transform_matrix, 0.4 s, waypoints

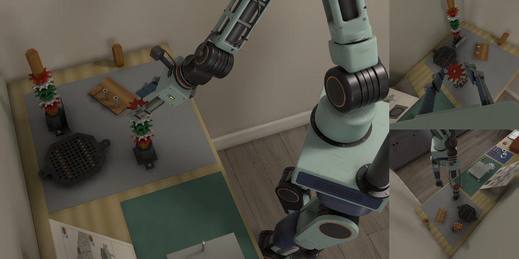R 515 129 1050, 65 9 -75, 14 -99 0, 61. Base. Camera 89 828 2111, 21 -52 -83, -93 -37 0
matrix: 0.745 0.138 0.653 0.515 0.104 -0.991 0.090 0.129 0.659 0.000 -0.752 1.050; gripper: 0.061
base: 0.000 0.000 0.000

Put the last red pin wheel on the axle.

matrix: 0.745 0.138 0.653 0.515 0.104 -0.990 0.090 0.130 0.659 0.000 -0.752 1.038; gripper: 0.076
